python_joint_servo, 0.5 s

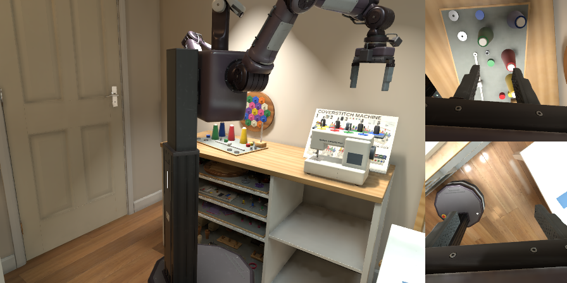R joints -2 143 5 96 -84 53 103, 399 -434 1200, 0 0 -100, 0 -100 0, 110. L joints -4 123 -20 85 -68 36 5, 362 611 1028, 0 -1 -100, 99 14 0, 47. Torso joints 715. Base. Camera -469 -1123 1251, 39 88 -25, 92 -40 3
right.servo_j([-0.035, 2.504, 0.091, 1.674, -1.462, 0.930, 1.793])
right.gripper.move(0.110)
left.servo_j([-0.073, 2.154, -0.344, 1.487, -1.190, 0.620, 0.092])
left.gripper.move(0.047)
torso.move(0.715)
base.move(0.000, 0.000, 0.000)

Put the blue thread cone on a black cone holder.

right.servo_j([-0.030, 2.503, 0.089, 1.678, -1.464, 0.929, 1.792])
left.servo_j([-0.693, 2.098, -0.080, 1.094, -0.948, 0.721, 0.077])
base.move(0.000, 0.000, 0.001)
